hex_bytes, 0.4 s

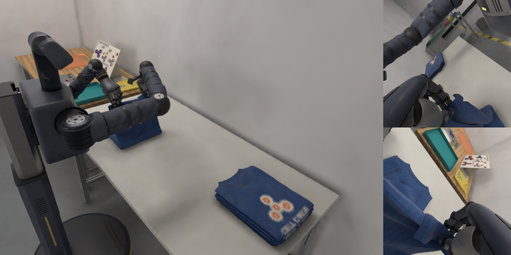R -227 634 1377, 28 94 18, -63 4 78, 3, tips 16 41 123, 21 60 125, 4 58 125, -13 55 122, -28 55 109. L -383 634 1237, 24 97 -8, -64 21 74, 0, tips 16 -43 122, 19 -60 126, 4 -58 125, -12 -53 122, -27 -55 109. Base. Camera 876, 2 52 85, 100 -5 0

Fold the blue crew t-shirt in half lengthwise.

7C06D182582E807881FFF8008008008008008008008008008008008008008008007C8748831812817888FFF800800800800800800800800800800800800800800800802800899
